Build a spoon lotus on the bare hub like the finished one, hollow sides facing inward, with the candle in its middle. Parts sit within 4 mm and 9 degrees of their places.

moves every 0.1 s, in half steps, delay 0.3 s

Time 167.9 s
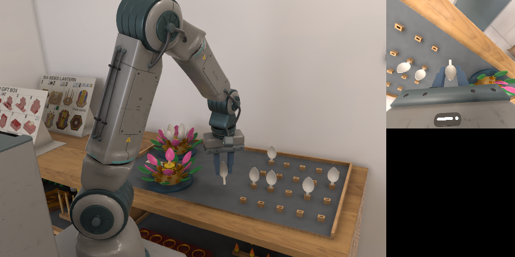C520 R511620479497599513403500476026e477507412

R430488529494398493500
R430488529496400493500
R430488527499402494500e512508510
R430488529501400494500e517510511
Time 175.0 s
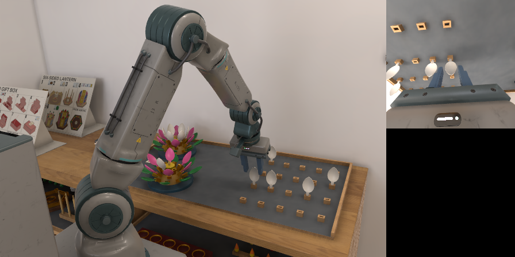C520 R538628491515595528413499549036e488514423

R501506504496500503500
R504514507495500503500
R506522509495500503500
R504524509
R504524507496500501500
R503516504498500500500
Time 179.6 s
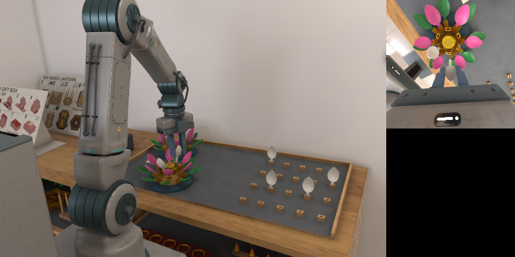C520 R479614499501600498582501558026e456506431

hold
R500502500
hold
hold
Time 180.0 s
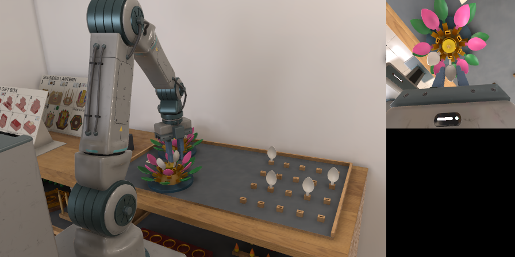C520 R477618499500600499586500552026e457506432

hold
R500504500500498500500
R500510502502498500500
R498514502
R498512502
R497514505
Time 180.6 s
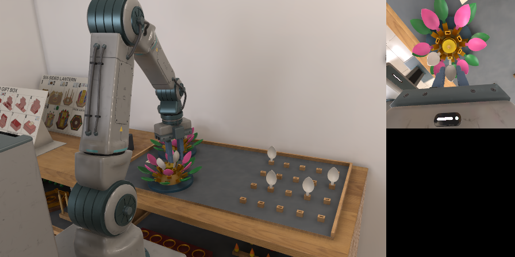C520 R477619499500600499586500552026e458506432

R497516507
R497516505
R499512504
R498506502
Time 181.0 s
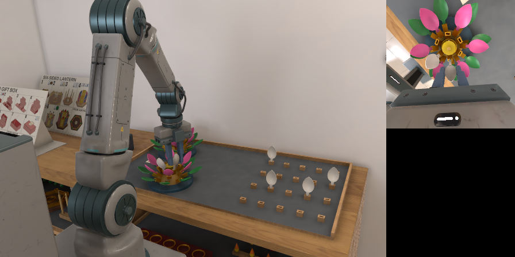C520 R476622500500600500585500552026e458507434

hold
R500502500
hold
hold
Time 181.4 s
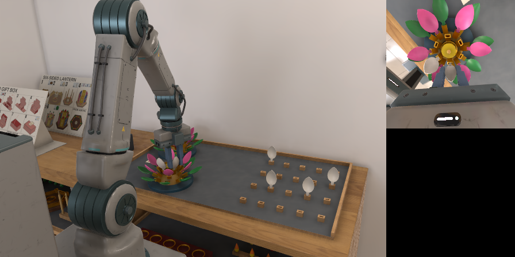C520 R476624501500600500585500553026e459508436

R500502500500500500510
hold
hold
hold
hold
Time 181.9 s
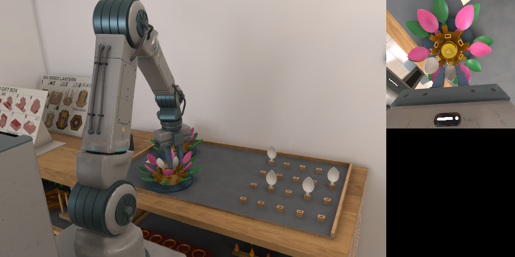C520 R476624501500600500585500553026e459508436

hold
R500480500
R500458500
R500438498
R502432498500498500500
R506454499498494500500
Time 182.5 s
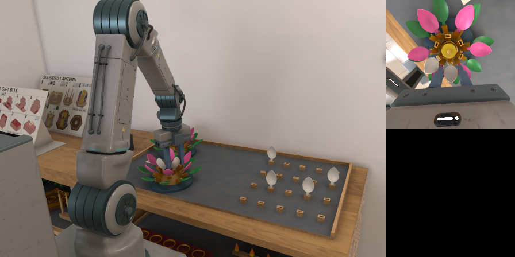C520 R476623501500600500585500553036e459508436

R516484497498486498500
R543506489495466495500
R571514477492444491500
R602520470489422488500
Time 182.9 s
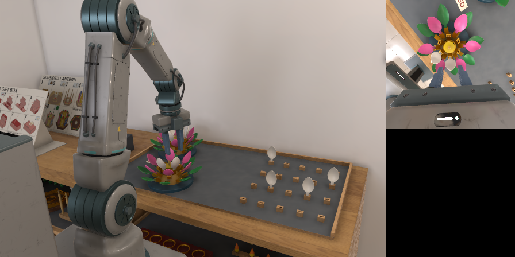C520 R476611501500600500584500554036e456505429

R620524469490408484500
R628524467492400481500
R630524467495398478500
R631524471499398478500
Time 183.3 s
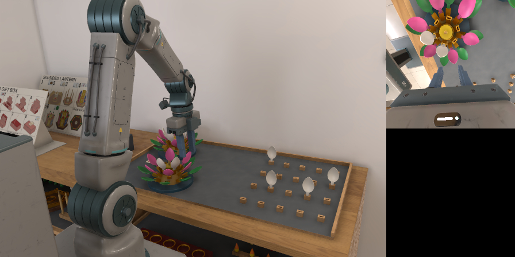C520 R490614497507600496558499582036e459506431

R627522471502398479500e550506475
R615520474505406483500e561508467
R603520476507414484500
R594518482509420486500
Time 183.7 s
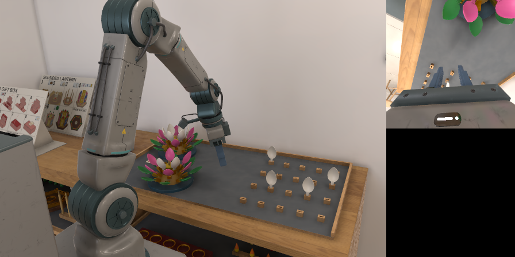C520 R517619490521598504488499599036e467507429

R587520484510426490500
R569520488509444492500
R542518493505466495500
R516514501504484497500
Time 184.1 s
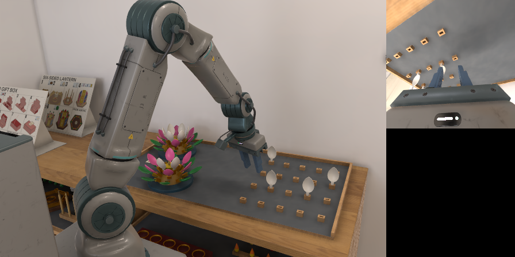C520 R540623486523594524430499572036e482510422

R507510503
R504506501
R500504502
hold
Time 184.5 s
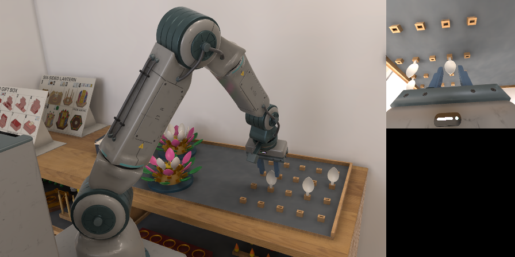C520 R550627484518592534413499549036e495516413

hold
hold
R500502502496500501500
R503506504494500501500
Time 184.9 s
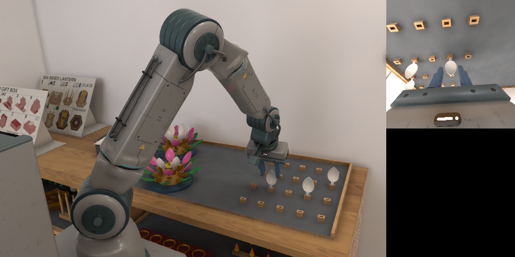C520 R550628484518592535413498549036e496516414

R504514507495500503500
R504522509495502503500
R504524511494502501500
R504524509496500501500
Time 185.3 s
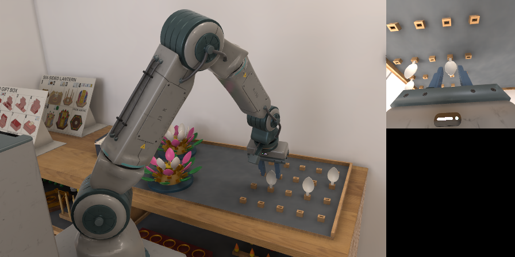C520 R551629485517593532413499549036e496517415

R503518505
R503510504
hold
hold
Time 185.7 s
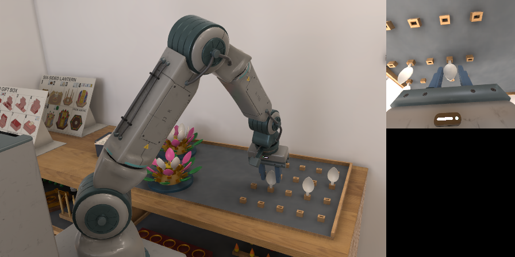C520 R551634487516594529413499549036e499519420

R502500498500500500496
hold
R500500500500500500496
hold
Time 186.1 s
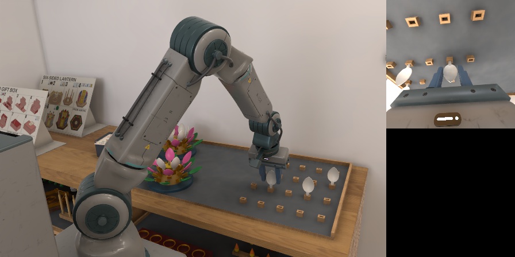C520 R551635487516594529413499549036e500520420

hold
R500500500500500500496
hold
R500500500500500500496
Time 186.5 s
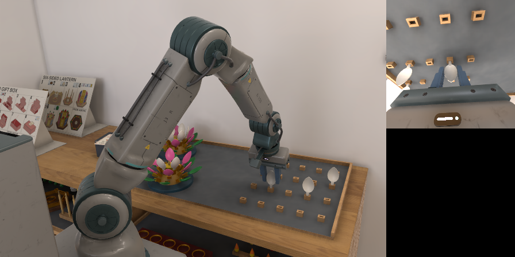C520 R552635487516594529413499549030e500520420

hold
R500496500500500500496
R500480500
R500462500
R500448500500500500496
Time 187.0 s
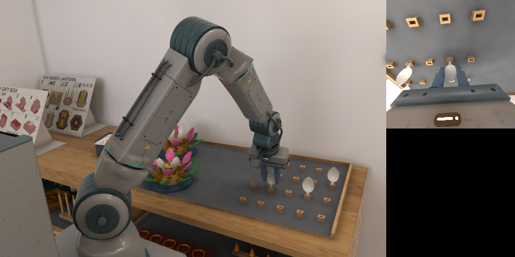C520 R552635487516594529413499549027e500520420

R498446500
R494464501498502500500
R485482505498506500500
R462486514496518503500
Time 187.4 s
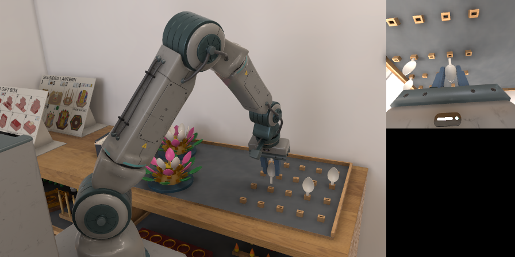C520 R552627487516594529413499549026e496518418

R435478522495528505500
R410472531491538506500e431472533
R395470536489546508500
R388472540492550510500
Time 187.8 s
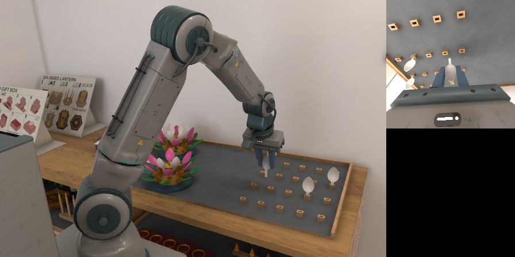C520 R548622489517595527416499555026e491514419

R386476540492552510500
R385482538492552512500
R384486541495552513500
R384490541497552513500
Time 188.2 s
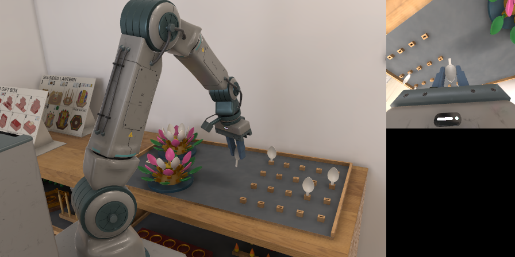C520 R524616497518597513441500581026e476509426

R388494540497550513500
R401504535497542513500
R418516527498534511500
R447524519499524506500
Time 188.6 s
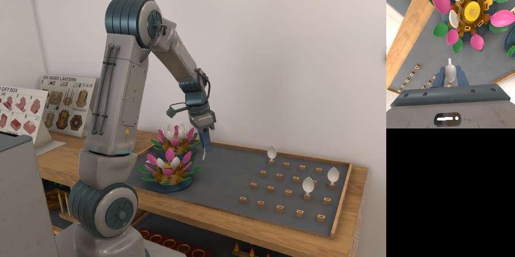C520 R499613505513599503475500597026e467508432

R471526510501512504500
R489520504
R496512499
R498506498
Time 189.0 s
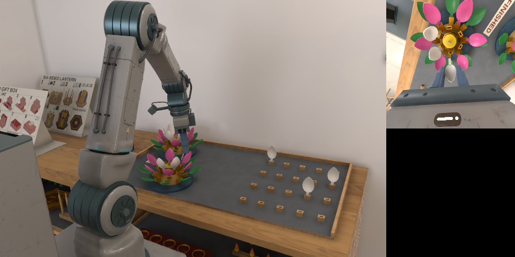C520 R484616511507600499497501600026e464509438

R500504500
R500502500
hold
hold
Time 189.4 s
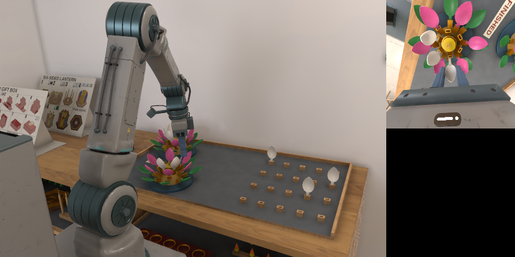C520 R483619511507600499498501600026e464510439

R500506500502502502500
R500510502504502501500
R500510500
R498508500
R496508501
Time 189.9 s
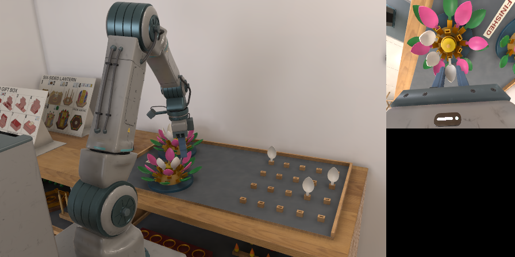C520 R483620511506600500498500600026e465510440

R496510501500500502500
R496512499
R494514499
R494514499
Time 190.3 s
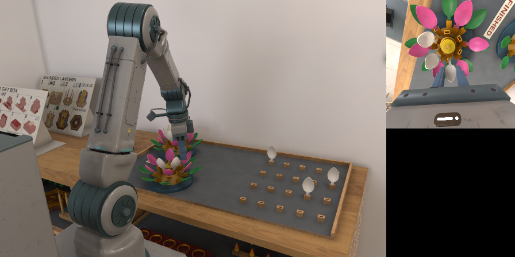C520 R483622511506600501498499600026e465510440

R496512501
R498506500
R498504500e506502501
Re508502498
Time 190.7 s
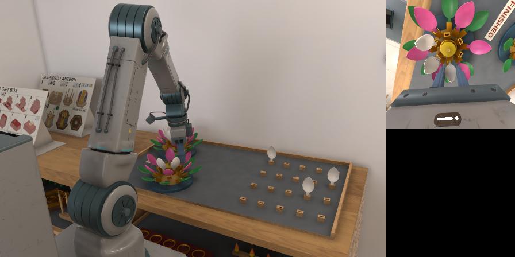C520 R482624511505600501498499600026e465511441

hold
hold
hold
R500504500500500500510
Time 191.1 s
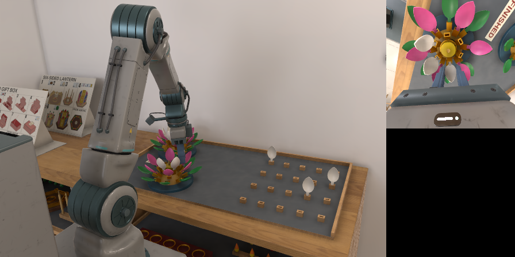C520 R482625511506600502498498600026e466511442

hold
R500502500
hold
hold
hold
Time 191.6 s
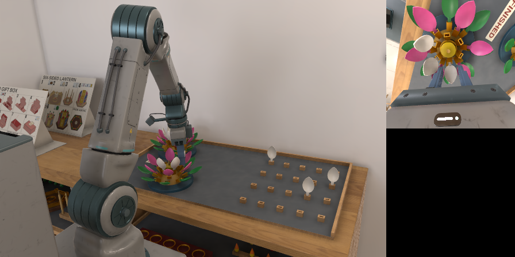C520 R481625511506600501498499600036e466512442

R498480500
R498460498
R496452499
R498456498
R505474497500498500500
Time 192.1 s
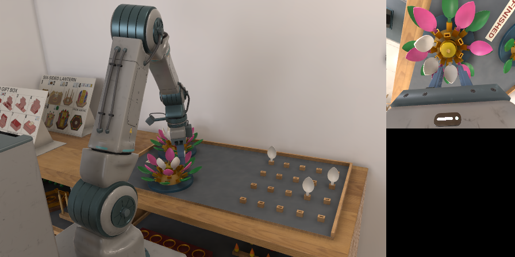C520 R481624511506600502498499600036e466511441

R517492492500496498500
R541504481499488496500
R567508470500480492500
R593510458502472489500
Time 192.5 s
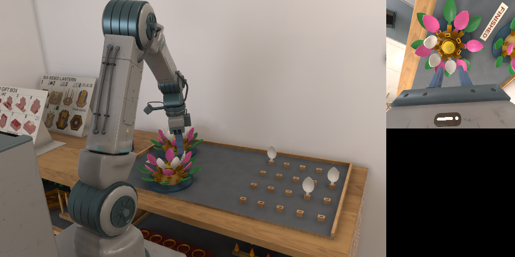C520 R481615511506600502498498600036e463509436

R608512451502466489500
R616512449501462487500
R620512446501462487500
R618512449503462487500
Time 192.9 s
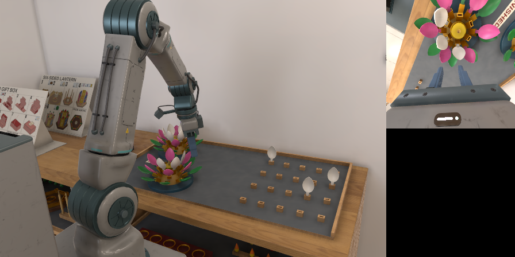C520 R494617505510599503484498599036e465508433

R618512449506462489500
R618512447506462489500e552508467
R618512447506462489500e560514463
R618512449506462489500e565518458
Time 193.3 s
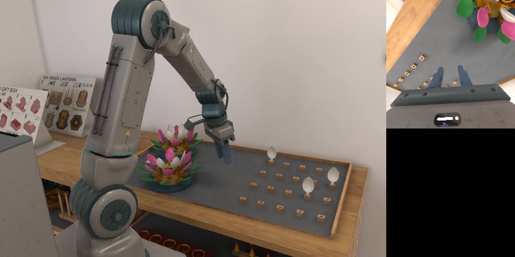C520 R519619494517598509458499591036e472508428

R615512452508462490500
R614512450508464490500
R612512450508464490500
R597512457507468492500
